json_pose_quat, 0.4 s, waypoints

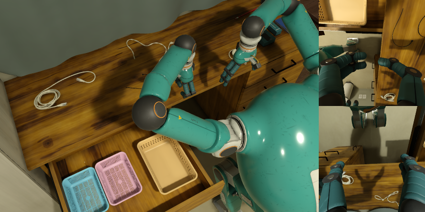R 304 17 286, 0 0 -100, 0 100 0, 126, tips 0 -75 146, 12 74 147, -12 74 147. L 360 240 259, -1 1 -100, 100 -3 -1, 23, tips 0 22 129, 12 -19 130, -12 -19 130. Camera -226 614 1159, 52 -24 -82, -46 -89 -4
{"right": {"position": [0.304, 0.017, 0.286], "rotation": [0.000, 0.000, -1.000, 0.000], "gripper": 0.126, "thumb": [0.000, -0.075, 0.146], "index": [0.012, 0.074, 0.147], "middle": [-0.012, 0.074, 0.147]}, "left": {"position": [0.360, 0.240, 0.259], "rotation": [0.007, -0.716, -0.698, 0.002], "gripper": 0.023, "thumb": [0.000, 0.022, 0.129], "index": [0.012, -0.019, 0.130], "middle": [-0.012, -0.019, 0.130]}}

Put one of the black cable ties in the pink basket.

{"left": {"position": [0.402, 0.237, 0.231], "rotation": [0.003, -0.544, -0.839, -0.002], "thumb": [0.000, 0.021, 0.129]}}
